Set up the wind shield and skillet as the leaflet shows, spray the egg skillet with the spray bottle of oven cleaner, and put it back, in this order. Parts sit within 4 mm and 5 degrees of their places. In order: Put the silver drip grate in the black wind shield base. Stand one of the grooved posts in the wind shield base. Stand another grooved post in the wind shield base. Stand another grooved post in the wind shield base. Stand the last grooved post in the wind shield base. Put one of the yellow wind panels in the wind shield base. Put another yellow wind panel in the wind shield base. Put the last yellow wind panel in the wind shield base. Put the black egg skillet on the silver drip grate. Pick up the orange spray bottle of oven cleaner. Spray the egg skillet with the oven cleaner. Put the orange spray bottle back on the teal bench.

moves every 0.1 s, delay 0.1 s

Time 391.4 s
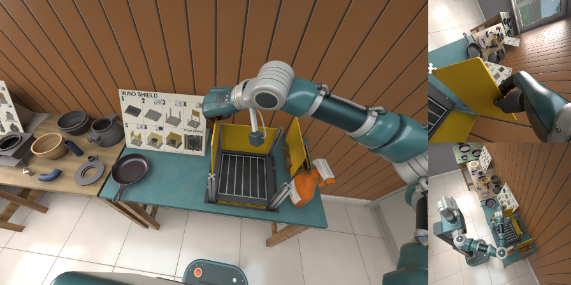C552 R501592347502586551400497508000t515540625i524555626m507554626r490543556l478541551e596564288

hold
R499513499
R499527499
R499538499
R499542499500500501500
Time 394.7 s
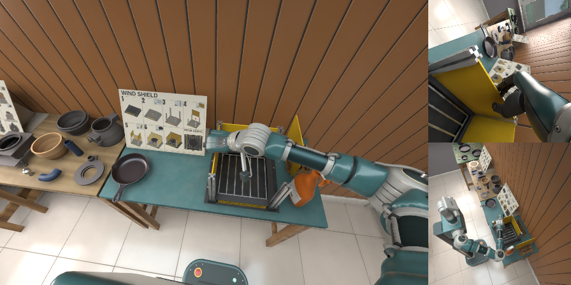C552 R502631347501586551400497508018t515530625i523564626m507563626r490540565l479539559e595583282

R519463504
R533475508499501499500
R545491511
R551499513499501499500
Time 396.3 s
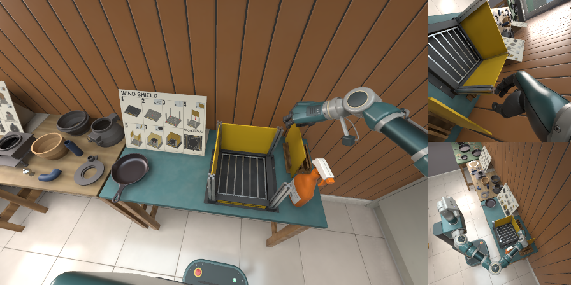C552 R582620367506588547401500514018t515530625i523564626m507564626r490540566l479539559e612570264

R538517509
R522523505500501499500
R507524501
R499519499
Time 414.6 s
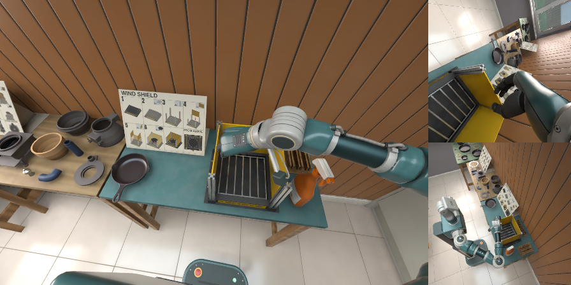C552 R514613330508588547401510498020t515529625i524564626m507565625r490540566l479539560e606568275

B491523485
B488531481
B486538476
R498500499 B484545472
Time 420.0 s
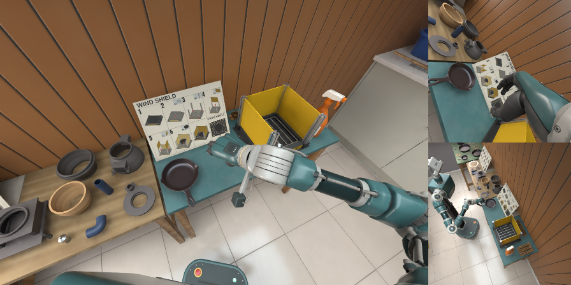C552 R505619327498591540421474555041t515520625i521580626m504572626r490538559l479538555e601593267

R490507496499516511500
R490508496499516510500
R490507497498517510500e483526492
R490508497498517510500e482525492
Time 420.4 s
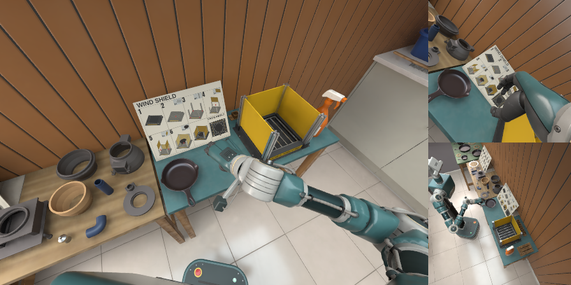C552 R501622326493592540441464573041t515520625i521580626m504572626r490538559l479538555e594605264

R490508497499517510500
R490509496499517510500
R490509496498516510500
R490510496498516510500
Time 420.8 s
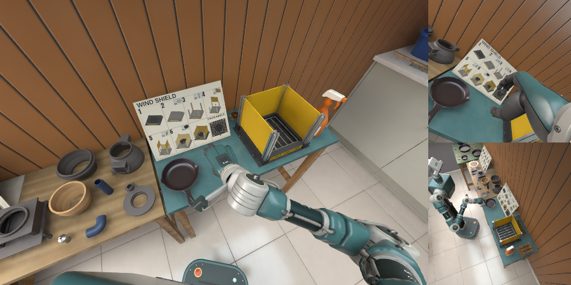C552 R497626325489591540467459585041t515520625i521580626m504572626r490538559l479538555e585616259

R490511497498517510500
R490511497498517509500
R490512496498517509500e474518487
R490512496498517510500
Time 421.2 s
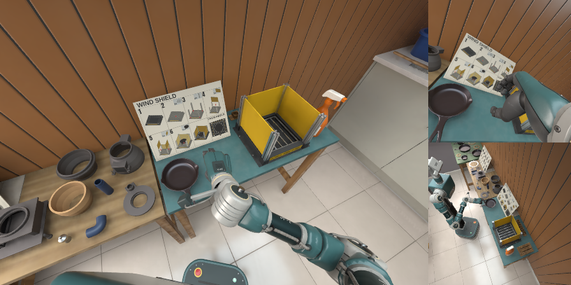C552 R493630324485590540494459591041t515520625i521580626m504572626r490538559l479538555e574625253

R490513496498517510500
R490514496497516509500
R489515496497516509500
R490516497497517509500
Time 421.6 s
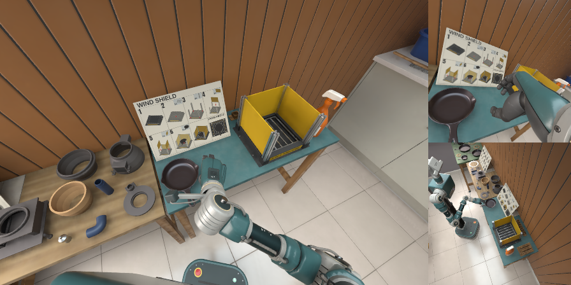C552 R489636323481590541522464590041t515520625i521580626m504573626r490538559l479538555e562632246

R490517496497517509500e472510487
R490519496497517509500e474508488
R489520496496517510500
R489522496496517510500
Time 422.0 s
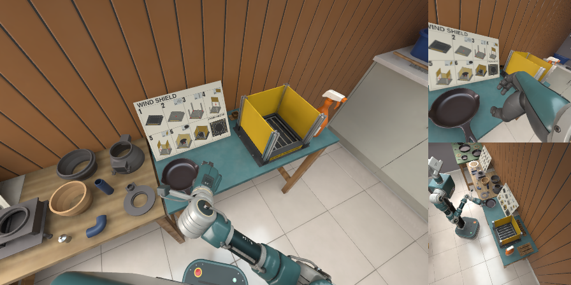C552 R486644322479589542548472583041t515520625i521580626m504573626r490538559l479538555e550636240

R490523495496516509500
R490523495495516508500
R490523496495516509500
R490523496495517509500e475501492
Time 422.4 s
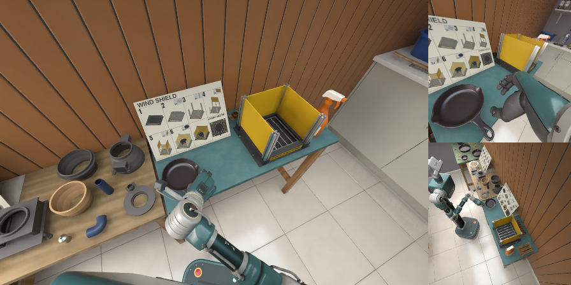C552 R481653320477588541570486570041t515520625i521580626m504572626r490538559l479538555e539637235

R489524495495517509500e481499500
R489524496496516509500e487498509
R490523497496516509500e492498513
R491521498496513508500e494498515
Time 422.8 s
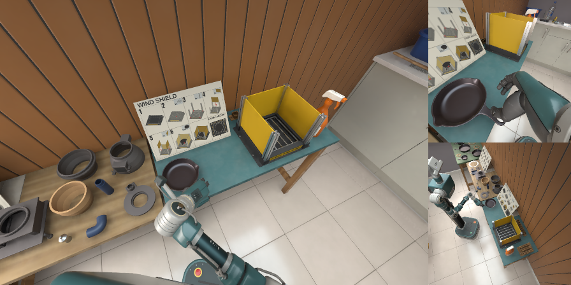C552 R477664319475587542586500552041t515520625i521580626m504572626r490538559l479538555e533637237

R492519499497509505500e496498514
R495515501498505503500e499498512
R496509502e501498510
R498504501e502499506
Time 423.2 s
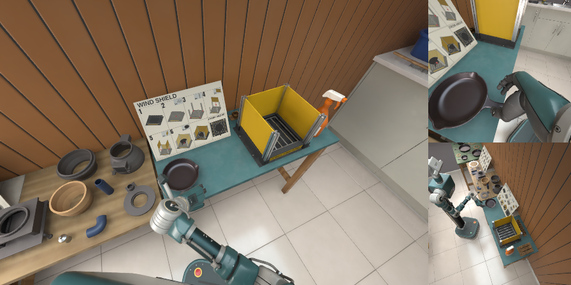C552 R475671319474587542591508541041t515520625i521580626m504572626r490538559l479538555e532636241

hold
hold
hold
hold
hold
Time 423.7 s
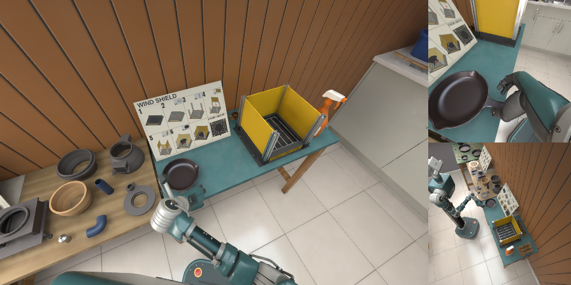C552 R475672319473587541591509541041t515520625i521580626m504573626r490538559l479538555e532636242

R500499500
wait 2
R500500499
hold
R499501499
R496509499500499500500e503499507
R493517500500497500500e505498514
R493520504e504496518
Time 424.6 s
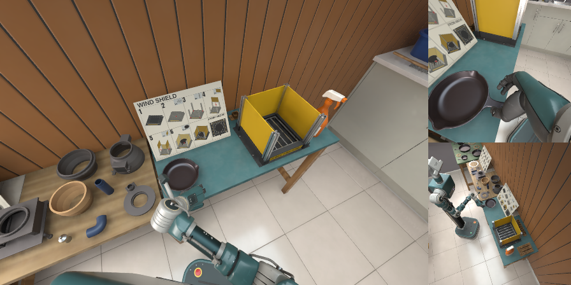C552 R474674320473587541591509542041t515520625i521580626m504573626r490538559l479538555e533635245

R494518506e501495518
R495514505e499496516
R496510503e499497511
R497505502e499498506
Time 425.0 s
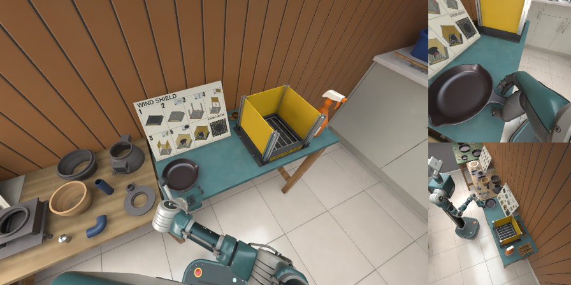C552 R472681322473587541590508543041t515520625i521580626m504573626r490538559l479538555e534634251

Re499499503
Rl501500500
R500501499500500500500
Rt500509500i500493500m500494500
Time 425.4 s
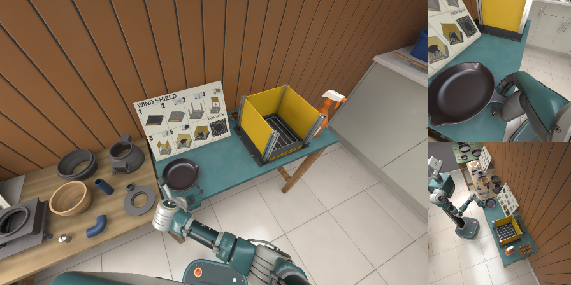C552 R471682322472587540590508543041t515520625i521580626m504573626r490538559l479538554e533633252

R499500499t501520499i501493502m500493502l501500500
R499500499t501522497i501485498m500493501
Rt503522495i501486497m500493500
Rt504527491i500486497m500491499
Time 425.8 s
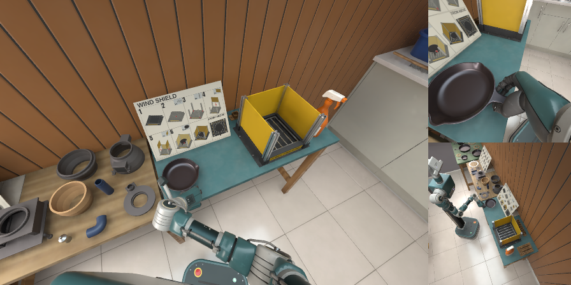C552 R471682322472587540590509543019t515533625i522569626m504565627r490538559l479538554e533633252

Rt503527491i499486496m500491499
Rt502527490i499486496m500493499l500500501
Rt502528490r499500499
Rt501528489
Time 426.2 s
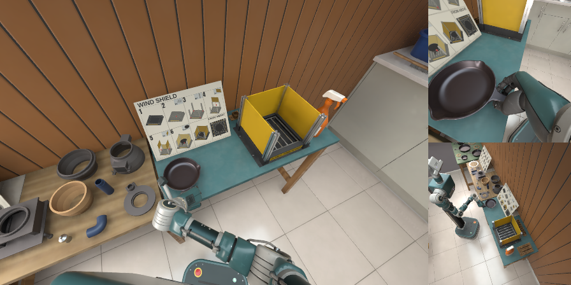C552 R471682322473588540590509543010t515536625i522568625m504555626r490538559l479538555e533633252

Rr499500498
hold
hold
R501492500e504499506
R501484500t505527489r501499500l501500499e508496514
